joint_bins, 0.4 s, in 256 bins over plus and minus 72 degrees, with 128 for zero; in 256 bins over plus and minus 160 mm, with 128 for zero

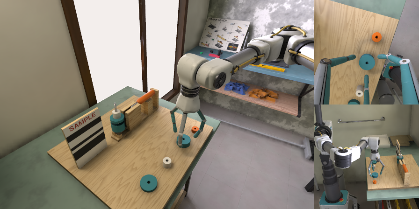R joints 97 59 -100 133 86 -84 -93, 463 -205 53, 0 0 -100, -97 22 0, 81, tips 0 -47 199, 41 24 200, -41 23 199. Torso joints 296. Base. Camera 246 249 554, 50 -65 -57, -79 -62 1

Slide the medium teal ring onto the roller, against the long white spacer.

127 128 128 128 126 129 128 81 128 136 127 121 124 127 135 125 127 128 128 128 128
